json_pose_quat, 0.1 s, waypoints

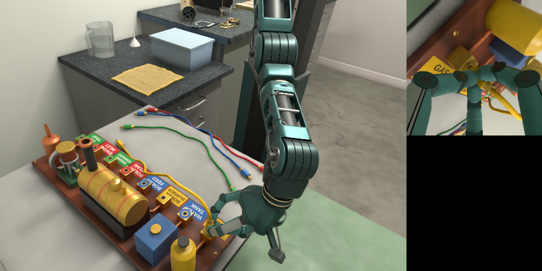R 520 264 69, 44 -57 -70, 37 -59 72, 5, tips 0 -4 146, 12 7 150, -12 7 150. Base. Camera 806 468 581, -59 -53 -61, -69 72 5
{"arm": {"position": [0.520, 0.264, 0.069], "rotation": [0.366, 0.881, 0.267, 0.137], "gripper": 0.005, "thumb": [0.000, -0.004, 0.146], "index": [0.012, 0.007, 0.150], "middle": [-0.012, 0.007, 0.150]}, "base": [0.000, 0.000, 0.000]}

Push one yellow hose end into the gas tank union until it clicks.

{"arm": {"position": [0.519, 0.262, 0.070], "rotation": [0.365, 0.881, 0.268, 0.135], "gripper": 0.006, "thumb": [0.000, -0.006, 0.146], "index": [0.013, 0.007, 0.149], "middle": [-0.013, 0.007, 0.150]}, "base": [0.001, 0.000, 0.001]}
